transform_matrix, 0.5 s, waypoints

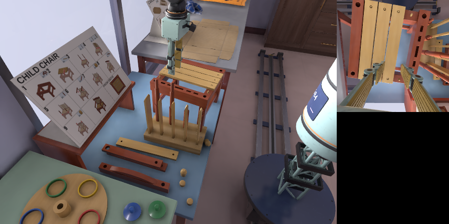R 745 -77 265, 0 0 -100, 13 99 0, 58. Base. Camera 479 778 819, 24 -68 -70, -94 -33 0
matrix: -0.992 0.125 0.003 0.745 0.125 0.992 0.001 -0.077 -0.003 0.002 -1.000 0.265; gripper: 0.058
base: 0.000 0.000 0.000

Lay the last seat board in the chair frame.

matrix: -0.997 0.076 -0.004 0.825 0.076 0.997 -0.003 0.033 0.004 -0.003 -1.000 0.267
